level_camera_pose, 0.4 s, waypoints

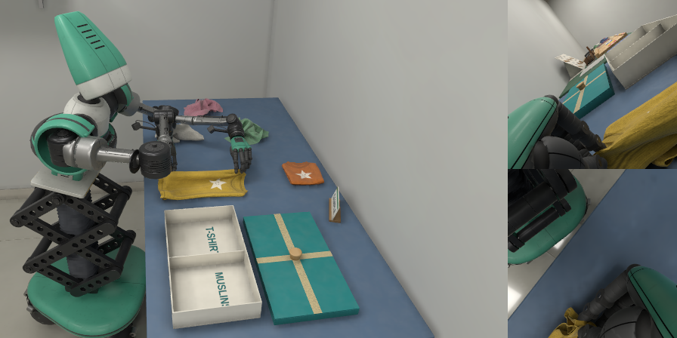R -284 936 1453, 16 70 -70, -15 71 68, 0, tips 16 39 124, 22 53 126, 2 49 124, -13 47 122, -27 49 109. L -1 939 1521, 10 87 -49, -20 50 84, 0, tips 15 -38 126, 22 -53 127, 1 -52 126, -13 -47 122, -27 -48 109. Base. Camera 990, 4 52 85, 100 -7 0
R429734613516570430485571568000t500500500i500500500m500500500r500500500l500500500 L500735630510587451480550584000t500500500i500500500m500500500r500500500l500500500 B500500500

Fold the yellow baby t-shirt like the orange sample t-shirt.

R428738619515574435484567573000t505540476i496474487m503490494 L498739636511587452481549585000t506454474i496527487m503514493
